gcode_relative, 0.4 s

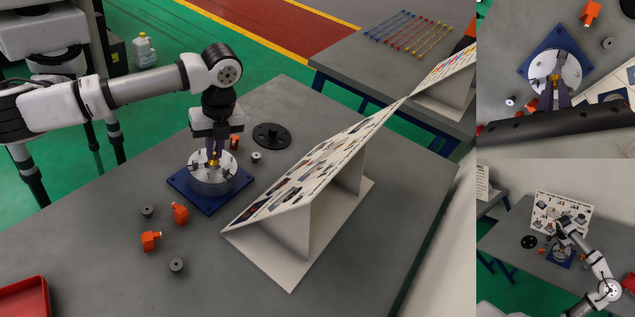R 695 141 953, 1 0 -100, 44 90 0, 10. Base. Camera 1065 -232 1467, -44 55 -71, 70 70 12

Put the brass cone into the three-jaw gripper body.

G91 G1 X0.7 Y-0.8 Z-4.4 A0.0 B0.0 C0.0 S0.5
